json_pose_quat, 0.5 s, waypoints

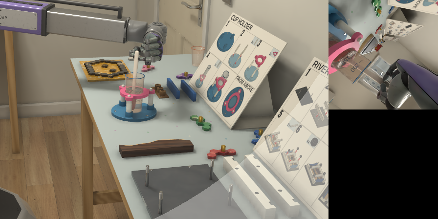R 717 -306 189, -69 -72 -2, 72 -69 0, 0, tips 17 37 104, 19 58 104, 7 33 70, -8 29 64, -17 31 56. Base. Camera 817 -1889 659, 0 93 -37, 100 2 4
{"arm": {"position": [0.717, -0.306, 0.189], "rotation": [0.274, 0.656, 0.281, -0.644], "gripper": 0.000, "thumb": [0.017, 0.037, 0.104], "index": [0.019, 0.058, 0.104], "middle": [0.007, 0.033, 0.070], "ring": [-0.008, 0.029, 0.064], "little": [-0.017, 0.031, 0.056]}, "base": [0.000, 0.000, 0.000]}

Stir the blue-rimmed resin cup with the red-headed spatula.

{"arm": {"position": [0.704, -0.279, 0.189], "rotation": [0.277, 0.655, 0.283, -0.643], "thumb": [0.018, 0.039, 0.101], "index": [0.020, 0.052, 0.100], "ring": [-0.008, 0.029, 0.062], "little": [-0.017, 0.031, 0.057]}, "base": [0.000, 0.001, -0.001]}
